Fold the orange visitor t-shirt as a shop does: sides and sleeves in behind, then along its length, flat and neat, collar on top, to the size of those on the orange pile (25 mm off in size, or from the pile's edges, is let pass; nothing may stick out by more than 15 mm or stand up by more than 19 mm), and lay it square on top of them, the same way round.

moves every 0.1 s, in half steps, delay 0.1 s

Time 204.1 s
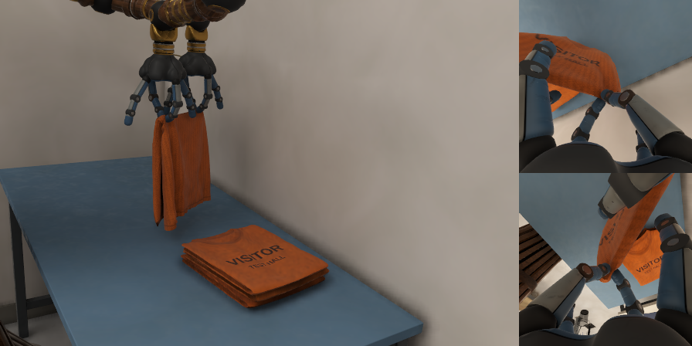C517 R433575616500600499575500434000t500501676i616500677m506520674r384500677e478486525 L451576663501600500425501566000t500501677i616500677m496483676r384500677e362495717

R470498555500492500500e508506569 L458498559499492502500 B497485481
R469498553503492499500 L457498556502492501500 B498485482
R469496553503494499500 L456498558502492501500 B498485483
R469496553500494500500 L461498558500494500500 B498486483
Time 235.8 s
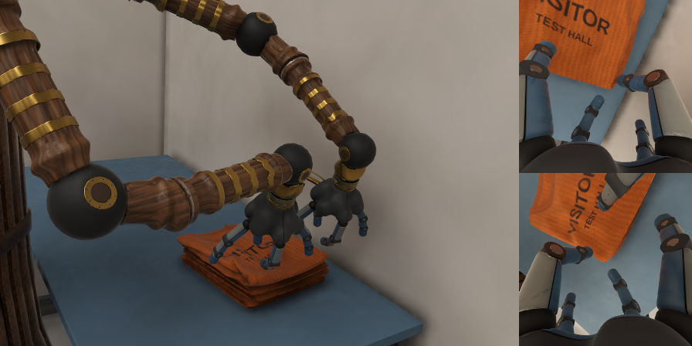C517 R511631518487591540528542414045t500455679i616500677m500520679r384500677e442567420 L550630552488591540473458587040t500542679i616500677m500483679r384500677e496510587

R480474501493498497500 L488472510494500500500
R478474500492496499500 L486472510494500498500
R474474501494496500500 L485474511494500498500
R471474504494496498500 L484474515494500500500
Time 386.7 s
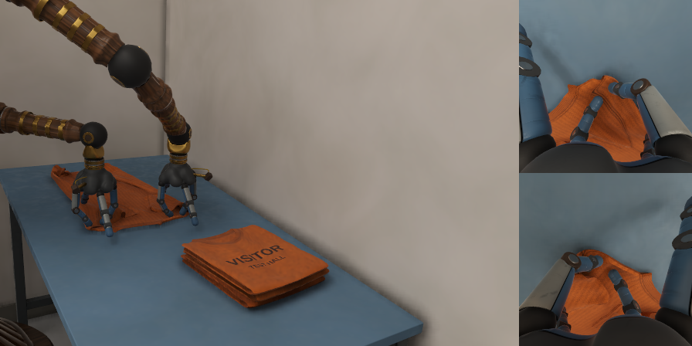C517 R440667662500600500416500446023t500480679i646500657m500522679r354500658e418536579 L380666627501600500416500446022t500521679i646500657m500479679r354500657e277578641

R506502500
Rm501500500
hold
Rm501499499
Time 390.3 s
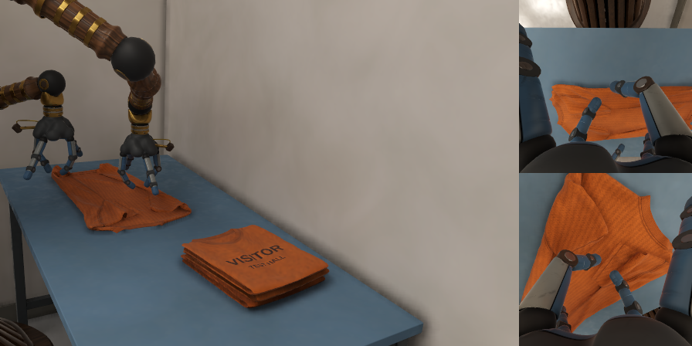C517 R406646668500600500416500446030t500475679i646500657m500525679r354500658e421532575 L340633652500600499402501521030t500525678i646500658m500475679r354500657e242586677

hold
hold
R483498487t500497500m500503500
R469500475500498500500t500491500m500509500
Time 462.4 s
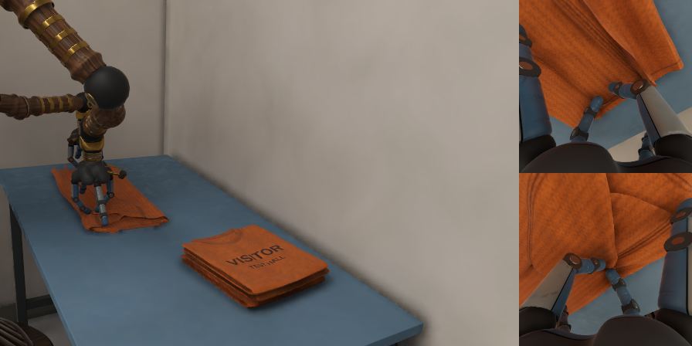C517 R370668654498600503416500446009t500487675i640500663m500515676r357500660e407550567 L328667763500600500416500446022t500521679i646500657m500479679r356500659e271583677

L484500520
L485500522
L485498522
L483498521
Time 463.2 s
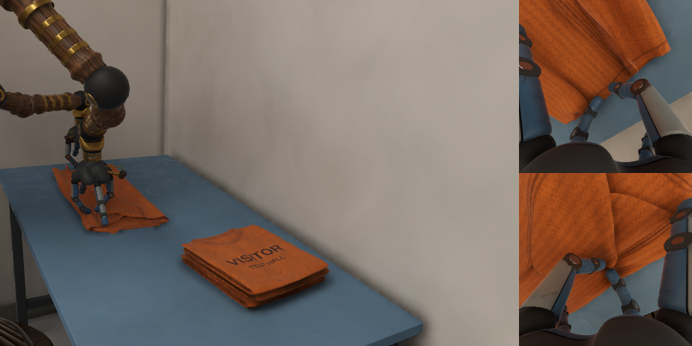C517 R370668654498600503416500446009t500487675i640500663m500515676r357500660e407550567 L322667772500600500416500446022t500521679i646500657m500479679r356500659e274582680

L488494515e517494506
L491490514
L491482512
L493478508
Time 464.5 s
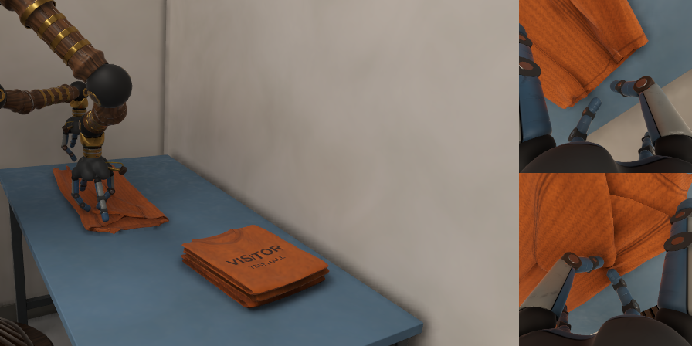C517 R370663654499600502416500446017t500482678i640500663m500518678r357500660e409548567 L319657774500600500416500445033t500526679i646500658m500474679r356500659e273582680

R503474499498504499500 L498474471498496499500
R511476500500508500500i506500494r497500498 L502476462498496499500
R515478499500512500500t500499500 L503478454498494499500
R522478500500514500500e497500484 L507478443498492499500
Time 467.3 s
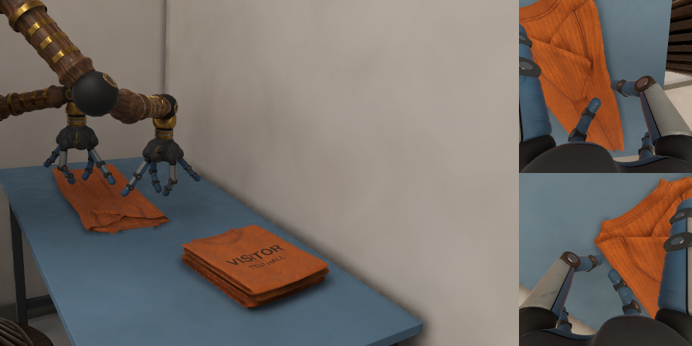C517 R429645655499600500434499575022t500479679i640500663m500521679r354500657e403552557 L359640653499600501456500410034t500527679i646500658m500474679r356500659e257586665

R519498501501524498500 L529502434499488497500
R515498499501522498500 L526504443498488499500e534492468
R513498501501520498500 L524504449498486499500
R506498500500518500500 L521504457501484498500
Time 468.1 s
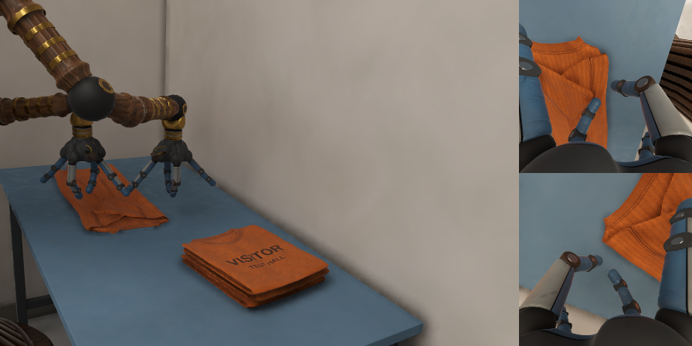C517 R435646655499600500461499592022t500479679i640500663m500521679r354500657e400555559 L371643630500600500478500402034t500527679i646500658m500474679r356500659e270583654

R492504493501512498500 L515510478501478498500
R489506494500510500500 L513510482501476498500
R486508492500508500500 L513510483498474499500
R482510491500506500500 L513512488498474499500
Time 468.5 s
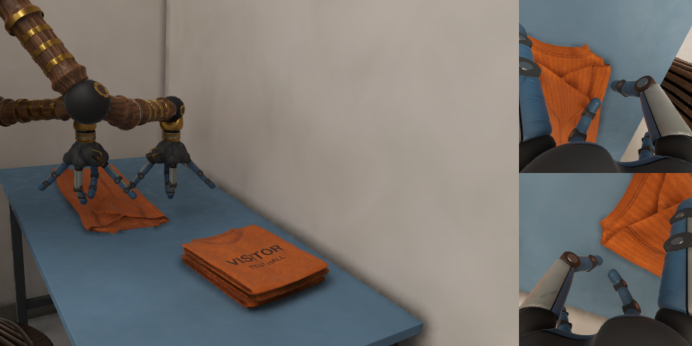C517 R434647654499600500469499595022t500479679i640500663m500521679r354500657e397558558 L375645625500600500496500400034t500527679i646500658m500474679r356500659e274581650

R481510488500506500500 L514512492501472498500
R479510488 L510514495501472498500
R479508488498504499500 L507512498500474500500
R486504492 L504506501500484500500
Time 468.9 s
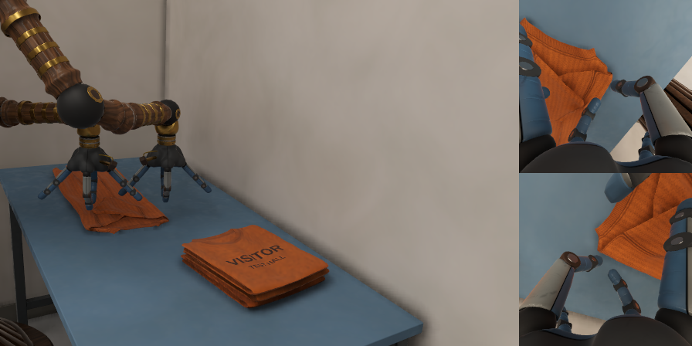C517 R430650651499600501474499596022t500479679i640500663m500521679r354500657e393561555 L379649623500600500520500402034t500527679i646500658m500474679r356500659e278579647

R494500498500500500500
L497498501499500497500
hold
hold
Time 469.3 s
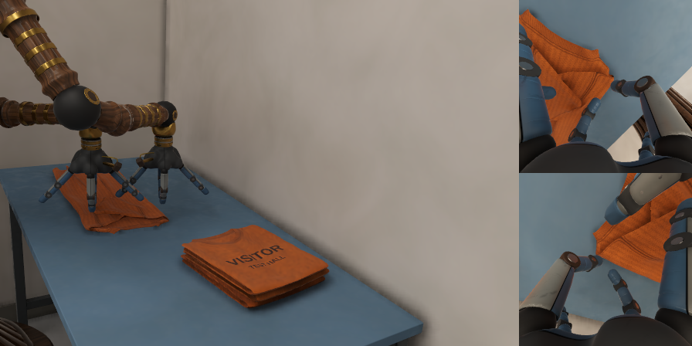C517 R429650651499600500474499597022t500479679i640500663m500521679r354500658e392561555 L379649623500600500525500403034t500527679i646500658m500474679r356500659e278579648

hold
R497498497 L497500497 B500500501
R498498493500502500500 L495500496500502500500 B500499503
R497498490 L496498494 B500498505
R499498487500504500500 L497498492500502500500 B500497507
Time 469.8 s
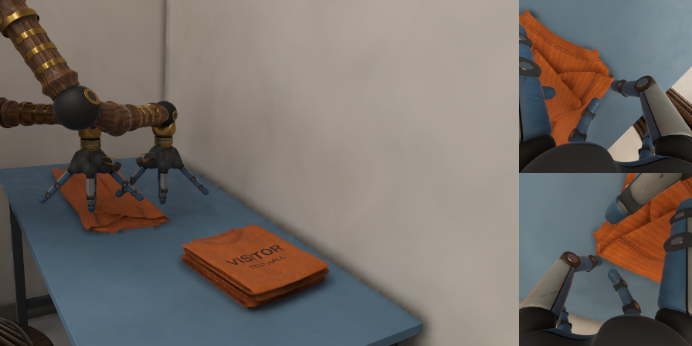C517 R429650651499600500475499597022t500479679i640500663m500521679r354500658e392561555 L379650623500600500525500403034t500527679i646500658m500474679r356500659e277580647

R498498482 L495498490500504500500 B500497510
R498498478500504500500 L494498487500506500500 B500496512
R498498478500506500500 L492498486500506500500 B500495513
R499498474500506500500 L491498484500506500500 B500495515
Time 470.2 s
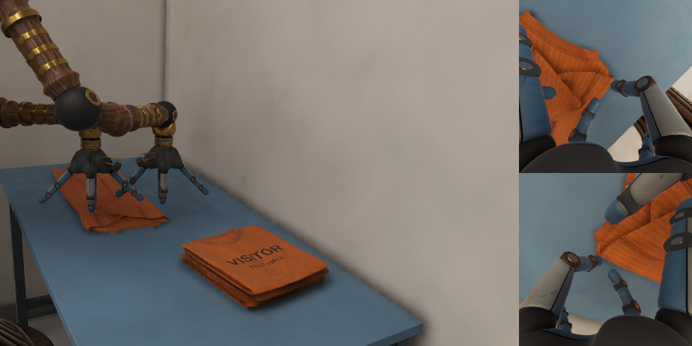C517 R429650650499600501474499597022t500479679i640500663m500521679r354500658e393561554 L379649622500600500525500403034t500527679i646500658m500474679r356500659e277579646

R499498470498506499500 L491498484500506500500 B501495517
R498498467498508499500 L492498482500506500500 B501494518
R498498467500508500500 L493500480500508500500 B500493519
R501498464500508500500 L491498477500510500500 B500493520
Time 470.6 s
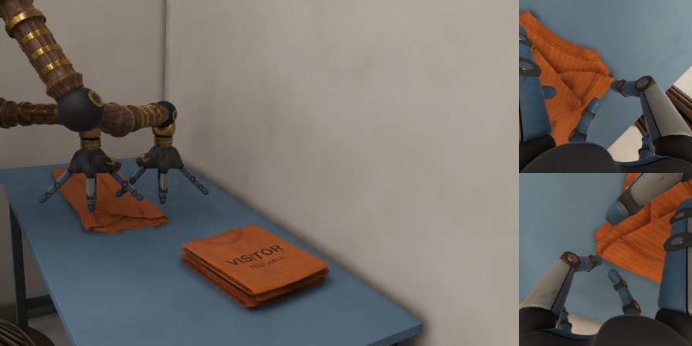C517 R429650650500600500475500597022t500479679i640500663m500521679r354500658e395562553 L379649623500600500525500403034t500527679i646500658m500474679r356500659e277579644

R500498461500508500500 L490498475501508498500 B501493521
R498498461500510500500 L490498477501508498500 B501492522
R498498461498510499500 L489498479500510500500 B500492523
R499500459498508499500 L490498477500510500500 B500492523
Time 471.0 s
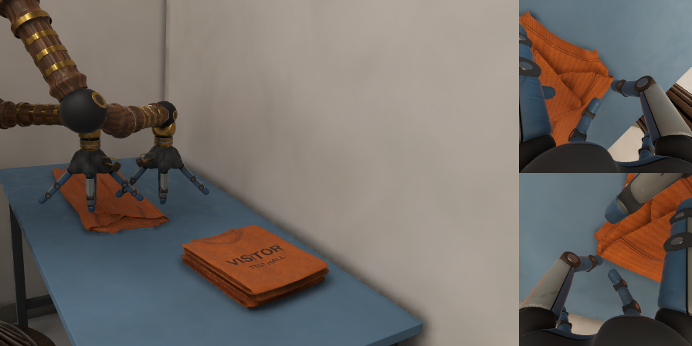C517 R429650650500600501475499597022t500479679i640500663m500521679r354500658e398562552 L379649622500600501525500403034t500527679i646500658m500474679r356500659e276580642

R499498459500510500500 L490500475498508499500 B500492523
R499498459499510502500 L490500475498508499500 B501492523
R499498459499508502500 L490498475500510500500 B501493523
R500498461500508500500 L490498477500510500500 B500493523
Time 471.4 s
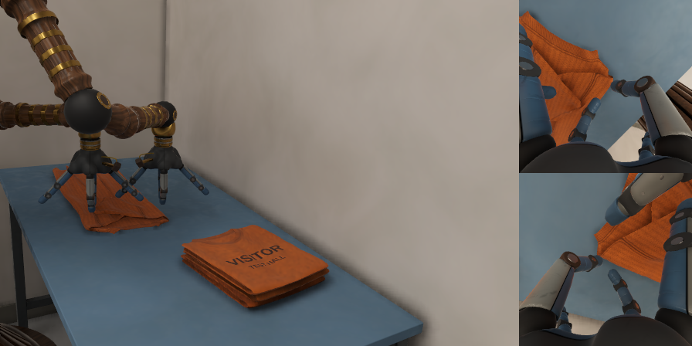C517 R429650650500600501475499597022t500479679i640500663m500521679r354500658e402561551 L379649622501600500525500403034t500527679i646500658m500474679r356500659e276580638

R499498463500510500500 L490498477500508500500 B500493522
R497498463498508499500 L490498477500508500500 B501493521
R499498463498508499500 L491500477500508500500 B501493519
R499500468500508500500 L492500482500508500500 B500493518
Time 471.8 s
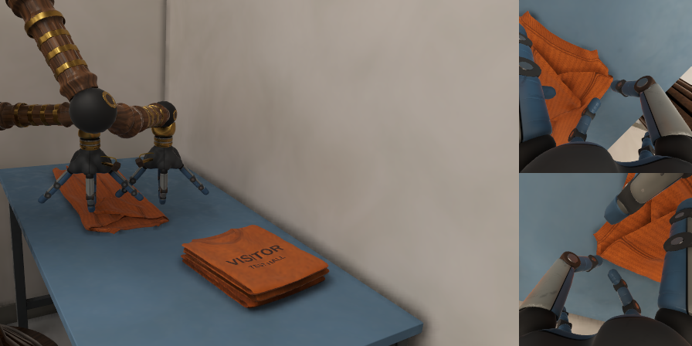C517 R429650650500600501475499597022t500479679i640500663m500521679r354500658e404561550 L379649622500600500525500403034t500527679i646500658m500474679r356500659e275580636

R499498470500506500500 L492498482500506500500 B500494517
R498496471499506502500 L492498482500506500500 B500495516
R498498476499506502500 L490500486500506500500 B500496514
R497498480500504500500 L492500488500504500500 B500496512
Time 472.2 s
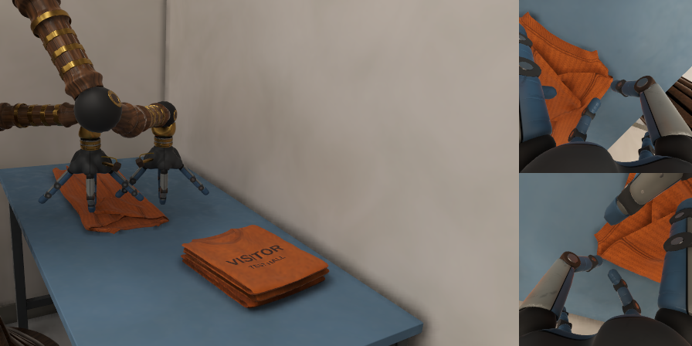C517 R429650650499600501475499597022t500479679i640500663m500521679r354500658e407560550 L379649622500600500524500403034t500527679i646500658m500474679r356500659e275580634

R496498483500504500500 L495498490500504500500 B500496510
R499498485 L497498492500504500500 B500497508
R500498489500502500500 L497498492 B500498506
R498498493 B500499504
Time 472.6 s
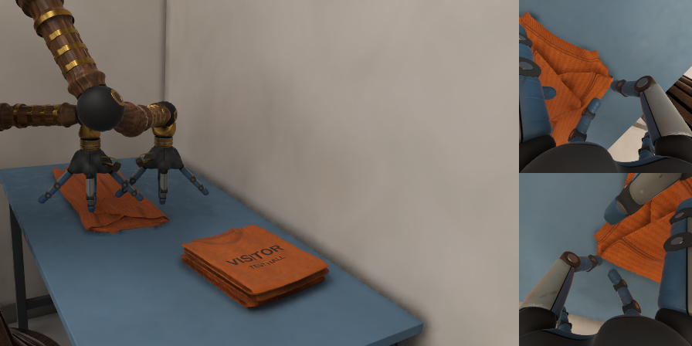C517 R429650650499600500475499597022t500479679i640500663m500521679r354500658e409559550 L379649622500600500524500403034t500527679i646500658m500474679r356500659e275580632

hold
hold
L496500499
hold
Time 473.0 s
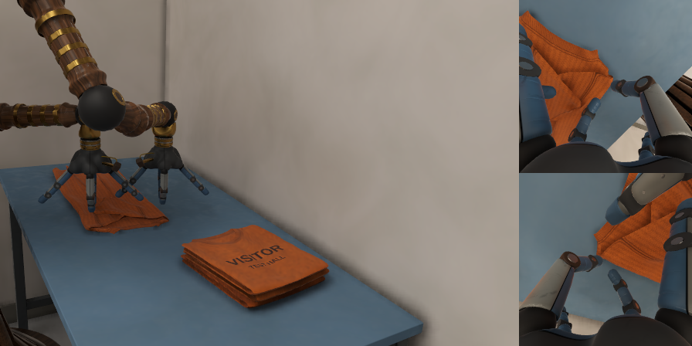C517 R429650650499600500475499597022t500479679i640500663m500521679r354500658e409559550 L379649622500600500525500403034t500527679i646500658m500474679r356500659e275580632

hold
L498498499
hold
hold
R497506497502494501500t500495500m500505500e510490495 L501508498502502501500t500501500m500499500
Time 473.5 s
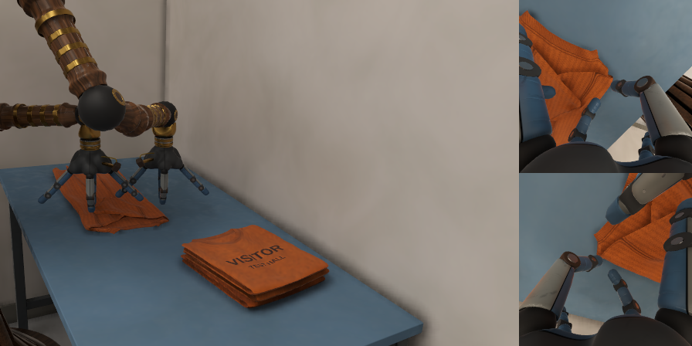C517 R429650650499600500475499597022t500479679i640500663m500521679r354500658e409559550 L379649622500600500525500403034t500527679i646500658m500474679r356500659e275580632

R498514495504488500500t500493500m500507500e520480493 L505518498504504501500
R500518496504488500500e524478492 L507522498506502500500
R497518497506490502500e523480496 L505520498504502500500
R498516495504492501500e520480497 L503518497503502499500
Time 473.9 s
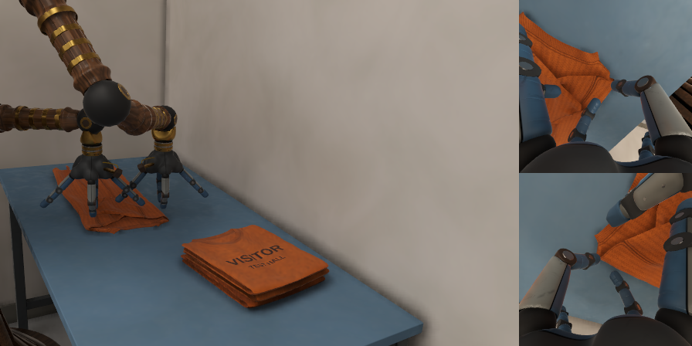C517 R429654649499600503467497594035t500473679i640500663m500527679r354500658e412556549 L381654622499600503523504403036t500528679i646500658m500473679r356500659e277579632

R497516497502492501500e520482499 L503518499503502499500
R496516499e520486503 L498520499
R496518499e519488507 L498520499
R499518497e517488506 L498520499500500500500
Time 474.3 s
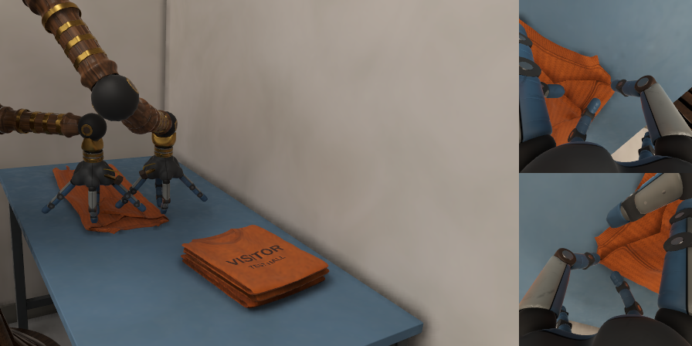C517 R429658649498600504463495593036t500472679i640500663m500528679r354500658e417552549 L381658622499600505522505403036t500528679i646500658m500473679r356500659e278579631

R498518499e516488508 L498518499
R498518499e515490510 L498518499
R498520499e514492509 L498518499
R496520499e508498507 L496518499
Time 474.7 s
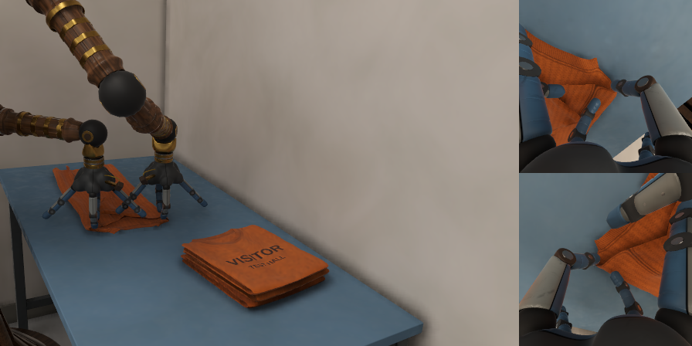C517 R429663649498600504463495593036t500472679i640500663m500528679r354500658e420550551 L382663622499600505522505403036t500528679i646500658m500473679r356500659e279578631

R498516499 L496516499
R498508499 L498510499
L498502499
hold
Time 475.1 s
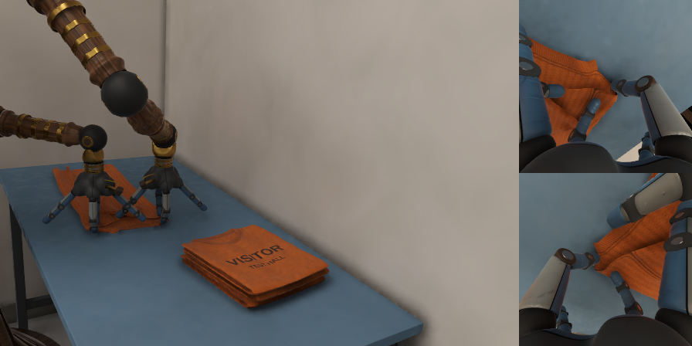C517 R429666649498600504463495593035t500472679i640500663m500527679r354500658e421550553 L381666622499600505522505403036t500528679i646500658m500473679r356500659e280578631

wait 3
R497498501
hold
Rm501501500
hold
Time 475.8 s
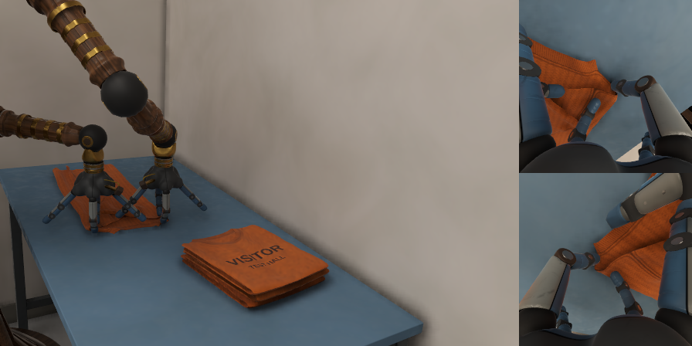C517 R429666649498600504463495593036t500472679i640500663m500528678r354500658e421550553 L381666622499600505522505403036t500528679i646500658m500473679r356500659e280578631

hold
R498500499
R498502499 L498502499
R498502499m499500500
R498502499 L498502499
R497504501m499500501
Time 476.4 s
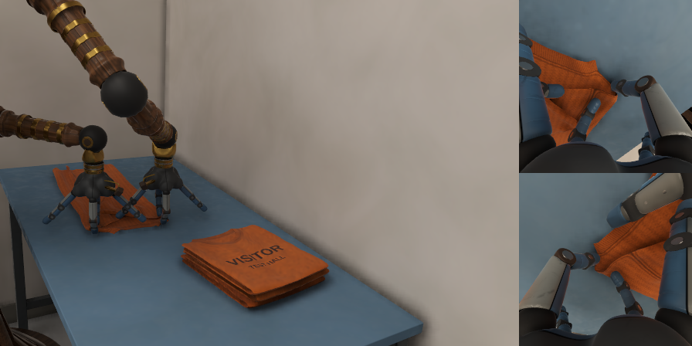C517 R429667649498600504463495593036t500472679i640500663m500527678r354500658e421550553 L382667622499600505522505403036t500528679i646500658m500473679r356500659e280578631

R496504500
R496504499m500501501 L498500499m500499500
Rm500502501 L498502499
L498502499
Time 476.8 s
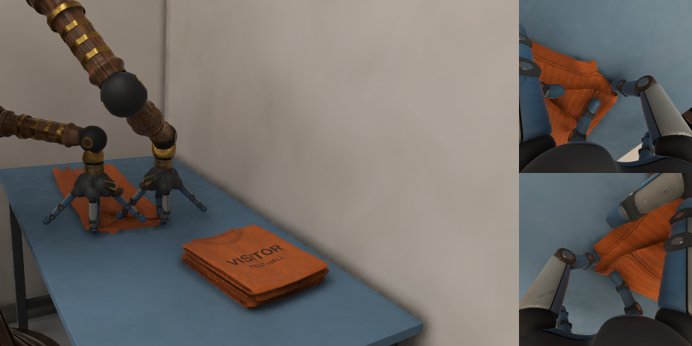C517 R429667649498600505463495593034t500473678i640500663m500526678r354500658e421550554 L381667622499600505522505403036t500528679i646500658m500473678r356500659e280578631

Rm500503502
L496502499m500499501
Rt500499501
Rm500504502
hold
R498504499m501504502
hold
Rt500498501
Rt500505500m500496501 Lt500495500m500505500r498500498
Rt500511500m500490500 Lt500489500m500511500
Rt500510495i504500496m500485493r502500502 L498504499t500494497i499500501m500508496r499500499
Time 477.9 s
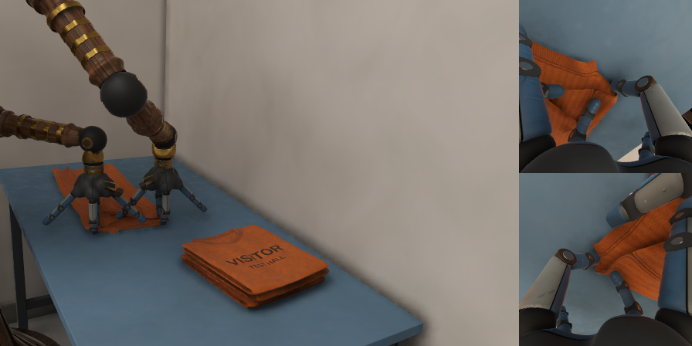C517 R429667649498600505464495593033t500474679i640500663m500526679r354500658e421550553 L381667622499600505522505403034t500526679i646500658m500473679r356500659e280578631

R499502497t500521488i501500499m500470482r505500505 Lt500483490i496500503m500524486r502500501
Rt500526482i497500502m500463472r509500507 L496502499t500475483i492500506m500535475r505500504
R496500499t500520487i495500504m500473480r509500507 Lt500477485i492500506m500532477r507500506
R496500500i495500503r508500506 Lt500482489i492500506m500526482r506500504
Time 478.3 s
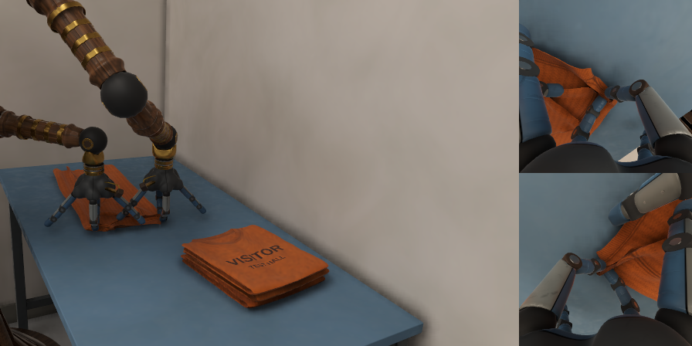C517 R429668649498600504463495593001t500488674i637500666m500509672r360500662e421551554 L382668622499600505522505403000t500511673i641500661m500491671r362500664e280578631

R496502500t500519487i497500502r508500506 L496500499t500482488i492500506m500526481r505500503
R498504499r508500505 L498502499i492500505r505500503
R498504499i501500499r508500505 Lt500481487i492500505m500526480r508500505
Rr507500504 L497502501i492500505r508500505
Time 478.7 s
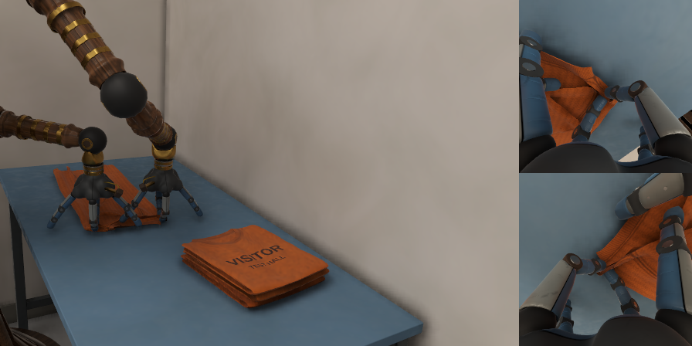C517 R429669649498600504463495593001t500488674i627500672m500509672r371500671e421551554 L382668622499600505522505403000t500511674i630500669m500492672r370500670e280578631

Rr507500504 Li492500505r507500504
Rr506500503 Li491500505m500527479
Rr505500502 L496502499r503500501
R498504499i505500497r504500502 Li495500502r503500501
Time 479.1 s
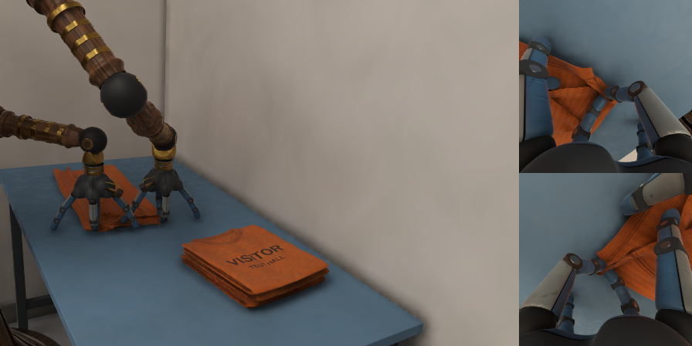C517 R429669649498600504463495593001t500488674i624500674m500509672r379500675e421551554 L382668622499600505522505403000t500511674i620500675m500491672r378500674e280578631

Rr504500502 Li497500501r503500501
R498502499 Li497500501r504500502
Lr504500502
L497504501
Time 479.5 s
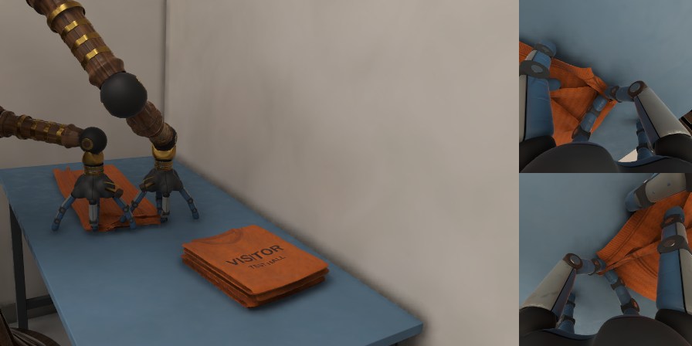C517 R429669649498600504463495593001t500488674i629500671m501509672r383500677e421551554 L381668622499600505522505403000t500511674i616500677m500491672r382500676e280578631

R496502499
L496502499
hold
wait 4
R498492499 L496492499
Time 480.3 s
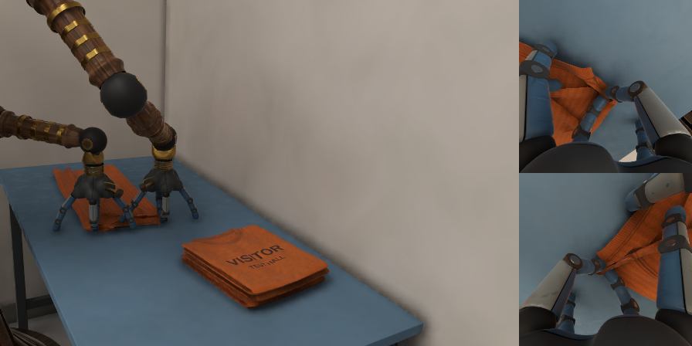C517 R429669649498600504463495593001t500488674i629500671m500509672r383500677e421551554 L382668622499600505522505403000t500511674i615500677m500491672r384500677e280578631

R499480497 L497482497
R500474496503498499500r501500500e514480490 L500478496
R502476494e522472493 L502478494
R504480491500500500500e524472498 L501484492
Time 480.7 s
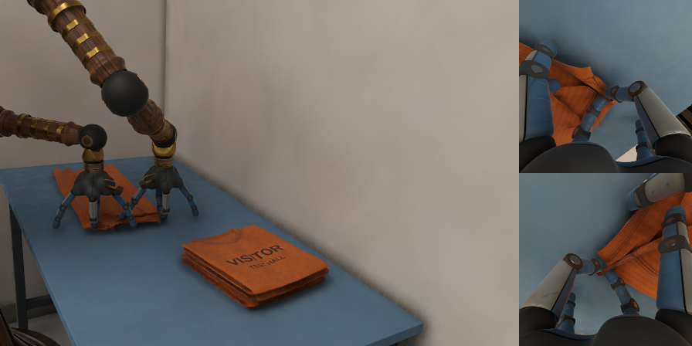C517 R429665649498600505463495593001t500488674i629500671m500509672r384500677e422549552 L382665621499600505522505403000t500511674i615500677m500492672r384500677e280578631

R504486489e522474498 L504486489m500526480
R511488483e516478491 L509488482
R514490475498500499500 L514490475498500499500
R518492468 L516492470
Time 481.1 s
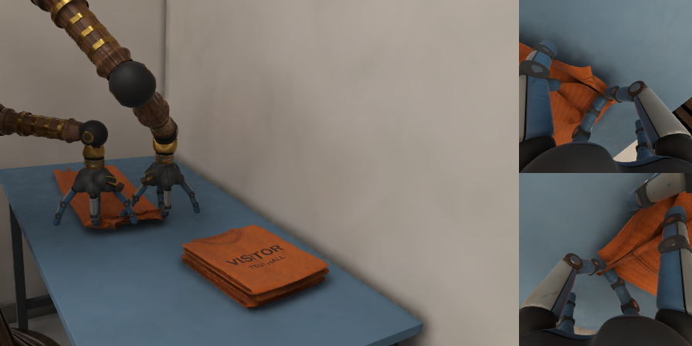C517 R431662647499600505463495593001t500488674i629500671m501509672r385500677e427543551 L383662619499600505522505403000t500511674i615500677m500491672r384500677e281578630

R520492465498500499500 L519494467498500499500
R521492463 L521492463496500499500
R520492465498500499500 L521492463
R519492467496500499500 L519492467498500499500
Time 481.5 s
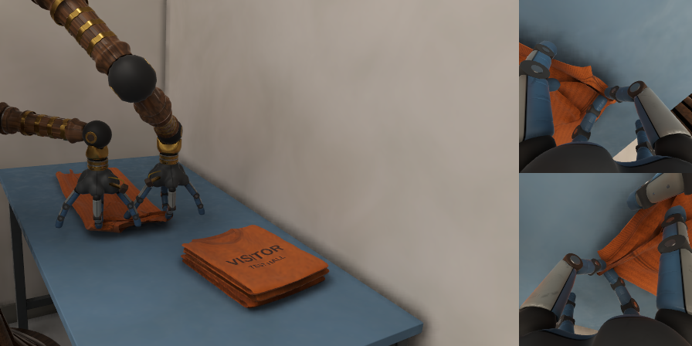C517 R436661639499600504463496593001t500488674i629500671m500509672r385500677e427539546 L388661612499600503522503403000t500511674i615500677m500491672r384500677e286575627

R518492468 L516492470498500499500
R516492470e516470491 L515490472
R516492470498500499500e530456499 L515490472498500499500
R517490472e523464496 L515492472
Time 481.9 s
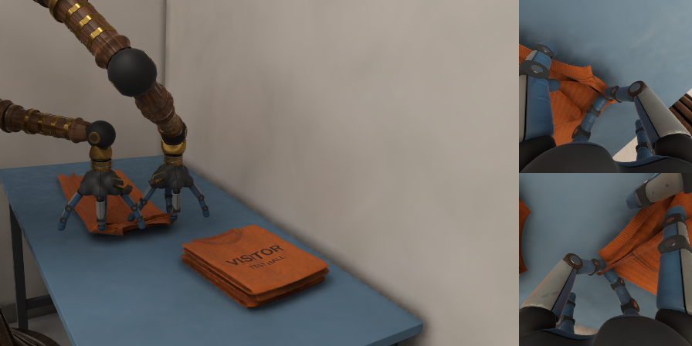C517 R441659631500600502463498593001t500488674i629500671m501509672r385500677e431531543 L393659604499600502522502402000t500511674i615500677m500491672r384500677e293571623

R516490474 L514492473498500499500
R514490473 L515488472
R513490473498500499500 L513490473
R514490473 L514490473
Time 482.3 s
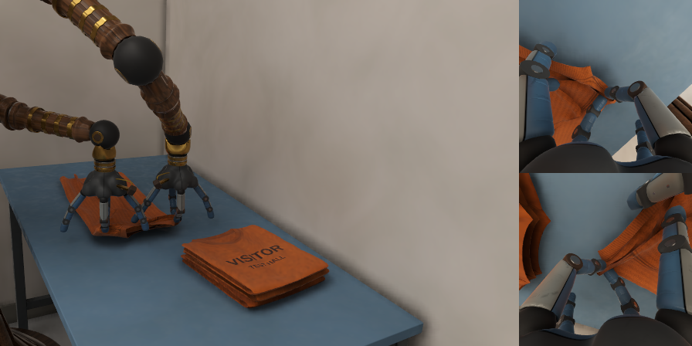C517 R445658625500600501463499593001t500488674i629500671m501509672r385500677e432527539 L397657598499600501522501402000t500511674i615500677m500491672r384500677e298567620

R514490475 L511492476498500499500
R508494486 L506492485
R500498496 L500496496
hold
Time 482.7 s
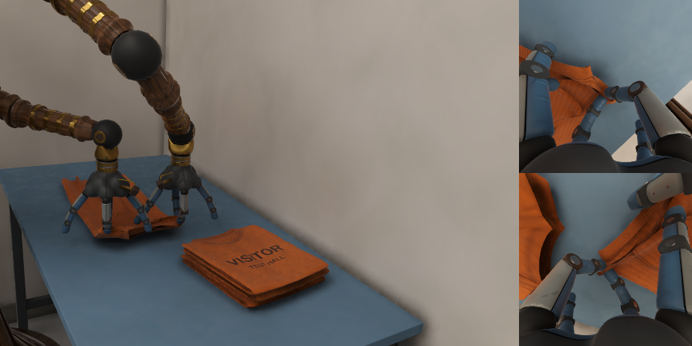C517 R448656621500600501463499593001t500488674i629500671m501509672r385500677e432525537 L400656593499600500522500402000t500511674i615500677m500491672r384500677e300565619

hold
hold
hold
R495482502498500499500 L497484503498500499500
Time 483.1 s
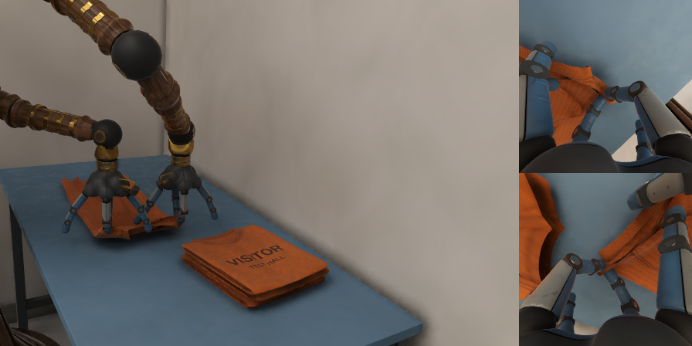C517 R447656621500600501463500593001t500488674i629500671m501509672r385500677e432525537 L399656594499600500522500402000t500511674i615500677m500491672r384500677e300565619

R493464508 L493468508496500499500
R491458514496500499500 L489464513496500500500
R488460515496500499500 L489464513495500502500
R487462517496500499500 L490464515495500502500
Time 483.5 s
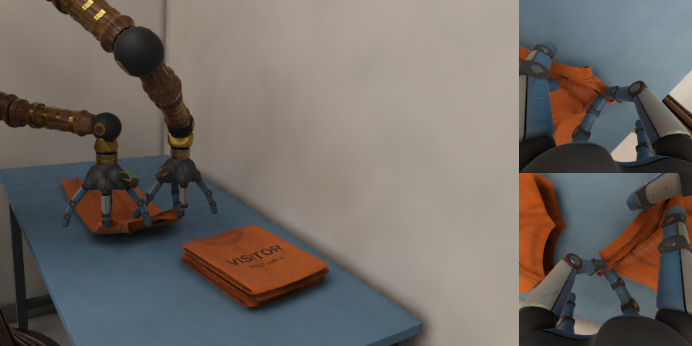C517 R447650623501600499463501593001t500488674i629500671m501509672r385500677e433523538 L399651595500600497522498403000t500511674i615500677m500492672r384500677e297568620

R487462517496500499500 L489464517495500502500
R487462518496500499500 L487464518495502502500
R486460520494500498500 L486464520493502502500
R483460523494500498500 L484462524492500503500
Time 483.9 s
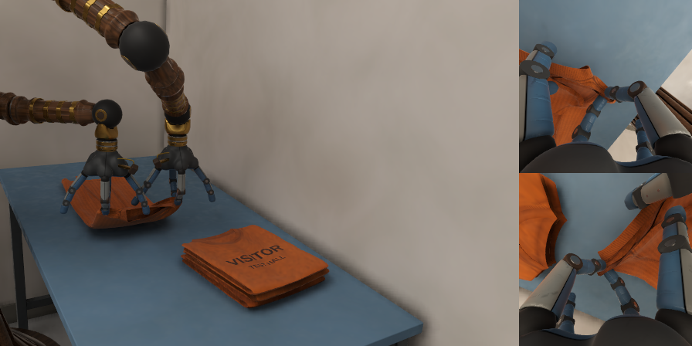C517 R444642627502600496463504593001t500488674i629500671m501509672r385500677e436520539 L396643599499600493522494403000t500511674i615500677m500492672r384500677e294570623

R481460527494502498500 L481462527492500503500
R480460531494502500500 L480464531490500503500
R476460534494500500500 L477462532490500503500
R476460536494500498500 L476462534490500503500
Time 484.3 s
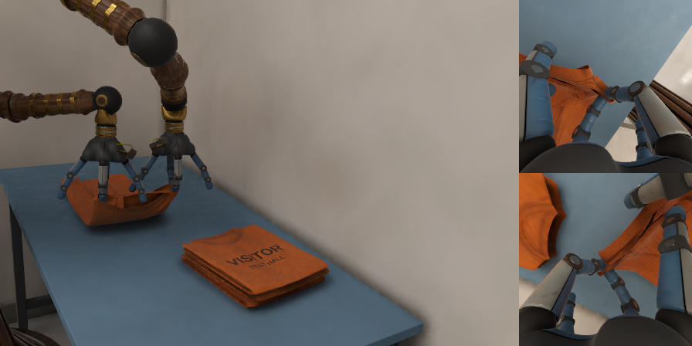C517 R441633633503600492464509593001t500488674i629500671m501508672r385500677e440518545 L393635605498599486521487403000t500511674i615500677m500492672r384500677e291573626

R476460536494502498500 L476464536490502505500
R475460538496502499500 L476462536492502505500
R474462535496502499500 L476462534494500504500
R476460536 L476464534495500502500
